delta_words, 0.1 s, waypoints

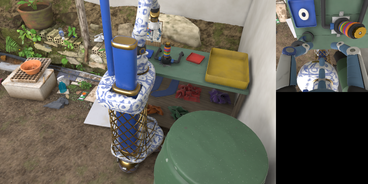R 125 813 1571, 0 100 0, 62 0 -79, 54, tips 0 -35 147, 30 17 146, -30 17 147. Base. Camera 1041, 0 66 75, 100 0 0

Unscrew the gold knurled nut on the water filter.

R right 57 down 2 near 1 cw 35 open 1t500500500i500500500m500500500 B500500500
